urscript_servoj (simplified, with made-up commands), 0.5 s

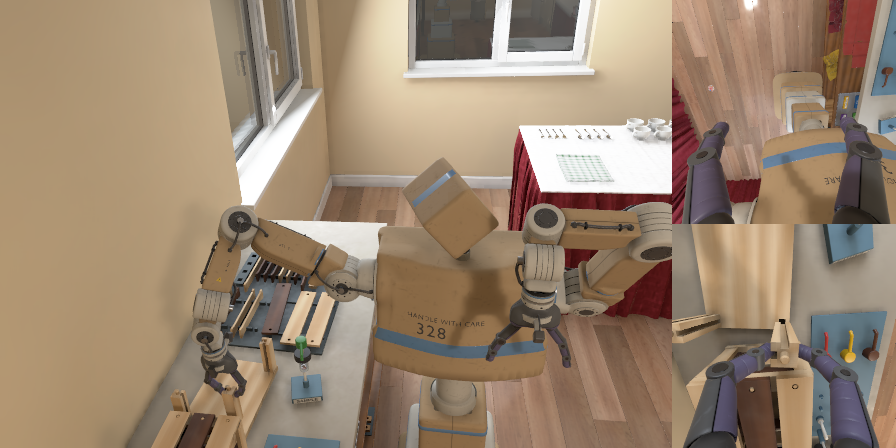R joints 6 121 -35 111 -57 23 18, 187 -575 178, -9 4 -100, 7 100 4, 21, tips 0 -18 145, 0 20 146. L joints 152 17 -94 108 -84 60 -87, 252 132 438, 0 0 -100, 0 -100 0, 126, tips 0 75 146, 0 -74 147. Torso joints 532. Base. Camera 1147 -48 1271, -84 -19 -50, -18 98 -6
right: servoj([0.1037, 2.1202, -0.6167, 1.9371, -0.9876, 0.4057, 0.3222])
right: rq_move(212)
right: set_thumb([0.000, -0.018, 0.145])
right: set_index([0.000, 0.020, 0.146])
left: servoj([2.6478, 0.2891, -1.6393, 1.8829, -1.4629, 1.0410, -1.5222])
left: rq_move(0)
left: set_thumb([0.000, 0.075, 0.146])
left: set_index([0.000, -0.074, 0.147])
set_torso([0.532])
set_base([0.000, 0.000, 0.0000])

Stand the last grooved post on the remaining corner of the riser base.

right: servoj([0.0667, 2.0506, -0.6255, 1.9224, -0.9618, 0.3314, 0.3246])
right: rq_move(242)
right: set_thumb([0.000, 0.008, 0.132])
right: set_index([0.000, -0.021, 0.121])
